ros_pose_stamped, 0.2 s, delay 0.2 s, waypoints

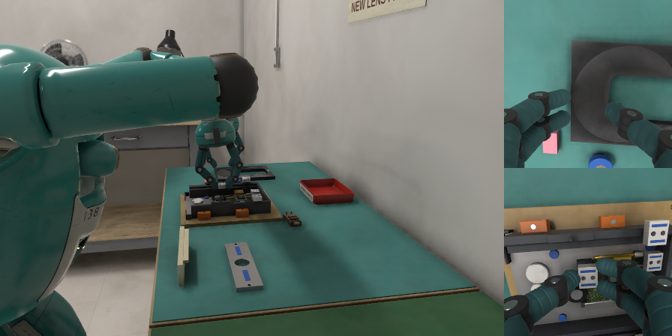R 392 128 54, 10 1 -99, 99 8 11, 14, tips 0 -16 145, 12 16 147, -12 15 146. L 403 368 44, -4 0 -100, 100 7 -4, 33, tips 0 25 145, 12 -24 146, -12 -25 146. Base. Camera 372 -767 324, 10 96 -26, 99 -10 0
right_pose: {position: {x: 0.3923, y: 0.1279, z: 0.0544}, orientation: {x: 0.678, y: 0.733, z: 0.040, w: 0.035}}
right_gripper: {position: 0.0140}
right_thumb: {thumb_x: 0.0000, thumb_y: -0.0157, thumb_z: 0.1454}
right_index: {index_x: 0.0115, index_y: 0.0157, index_z: 0.1465}
right_middle: {middle_x: -0.0115, middle_y: 0.0151, middle_z: 0.1459}
left_pose: {position: {x: 0.4030, y: 0.3680, z: 0.0441}, orientation: {x: -0.681, y: -0.732, z: 0.013, w: 0.015}}
left_gripper: {position: 0.0327}
left_thumb: {thumb_x: 0.0000, thumb_y: 0.0253, thumb_z: 0.1453}
left_index: {index_x: 0.0115, index_y: -0.0244, index_z: 0.1463}
left_middle: {middle_x: -0.0115, middle_y: -0.0246, middle_z: 0.1464}
base: {forward: 0.0000, left: 0.0000, turn_left: 0.000}

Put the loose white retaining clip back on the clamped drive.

right_pose: {position: {x: 0.3923, y: 0.1279, z: 0.0504}, orientation: {x: 0.678, y: 0.733, z: 0.035, w: 0.033}}
right_gripper: {position: 0.0000}
right_thumb: {thumb_x: 0.0000, thumb_y: -0.0100, thumb_z: 0.1440}
right_index: {index_x: 0.0115, index_y: 0.0108, index_z: 0.1454}
right_middle: {middle_x: -0.0115, middle_y: 0.0095, middle_z: 0.1445}
left_pose: {position: {x: 0.4030, y: 0.3680, z: 0.0421}, orientation: {x: -0.681, y: -0.732, z: 0.012, w: 0.015}}
left_gripper: {position: 0.0508}
left_thumb: {thumb_x: 0.0000, thumb_y: 0.0358, thumb_z: 0.1452}
left_index: {index_x: 0.0115, index_y: -0.0349, index_z: 0.1463}
left_middle: {middle_x: -0.0115, middle_y: -0.0346, middle_z: 0.1464}
base: {forward: -0.0007, left: -0.0006, turn_left: 0.001}
